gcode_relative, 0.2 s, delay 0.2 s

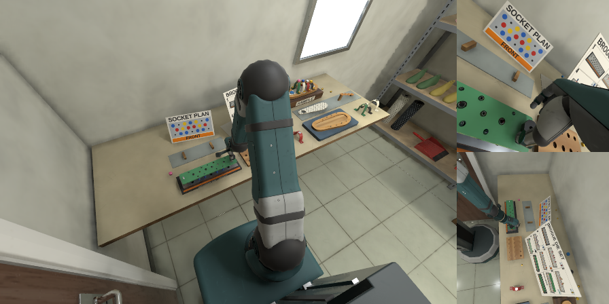R 537 -83 871, -1 0 -100, 98 -20 -1, 35, tips 14 10 125, 15 76 125, 6 44 74. Base. Head -23 52. Camera 8 144 1621, 57 -24 -79, -38 -92 0

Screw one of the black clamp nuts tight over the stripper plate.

G91 G1 X7.2 Y-8.9 Z0.1 A-0.1 B-0.2 C-0.7 S23.6
M100 (thumb) -0.9 3.3 -0.1
